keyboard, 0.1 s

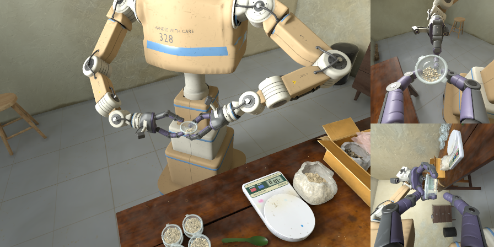R -75 553 636, 97 8 -22, -8 100 1, 46, tips 0 -32 146, 0 31 147. L -39 557 618, -85 51 14, 17 0 99, 38, tips 0 27 145, 0 -28 146. Camera 1458, -7 65 76, 99 10 0

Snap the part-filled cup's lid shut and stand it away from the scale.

R> a14 r1 w3 x1 L> d1 f1 s9 q4 x15
